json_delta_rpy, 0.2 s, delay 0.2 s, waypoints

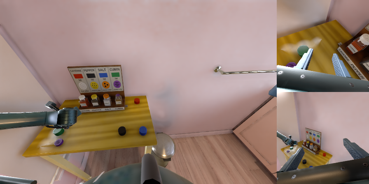R 300 -256 1368, 67 74 -7, 72 -63 28, 110. L 396 440 1009, 41 65 -64, 85 -53 0, 55. Base. Camera 115 8 1445, 78 8 -62, 10 -100 0

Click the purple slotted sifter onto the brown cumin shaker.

{"right": {"position": {"x": 0.1, "y": 0.1, "z": -0.1}}, "left": {"position": {"x": -89.1, "y": 7.0, "z": -39.2}, "rotation": {"roll": 0.0, "pitch": 0.3, "yaw": 11.1}}}
